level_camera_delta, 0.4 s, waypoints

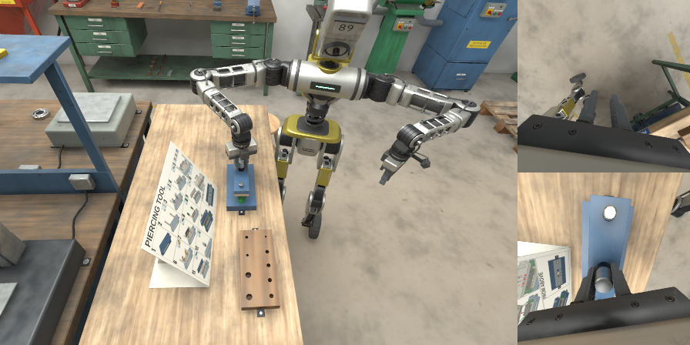R -28 784 770, 0 100 1, 93 0 38, 26. L 518 746 693, 0 100 -1, -72 -1 -69, 23. Base. Camera 921, 4 73 69, 100 -5 0

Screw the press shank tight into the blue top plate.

R499500500500548500474 L500500500501501500500 B500500500
